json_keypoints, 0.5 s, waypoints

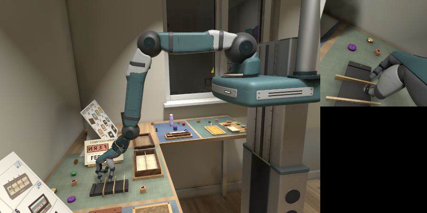R 624 -42 36, 6 17 -98, 94 -35 0, 10, tips 15 29 125, 16 64 126, 6 44 74. Base. Camera 450 727 503, -10 -97 -21, -99 11 -5
{"arm": {"points": [616.6, -62.6, 153.5, 610.2, -36.6, 35.6, 638.2, -47.0, 35.5], "thumb": [15.4, 29.0, 124.5], "index": [15.7, 64.1, 125.6], "middle": [6.4, 43.6, 74.1]}, "base": [0.0, 0.0, 0.000]}

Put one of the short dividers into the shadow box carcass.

{"arm": {"points": [616.8, -62.7, 147.2, 614.7, -38.3, 29.3, 634.4, -45.7, 29.3], "thumb": [15.4, 35.0, 124.5], "index": [15.7, 58.1, 125.6], "middle": [6.4, 43.6, 74.2]}}
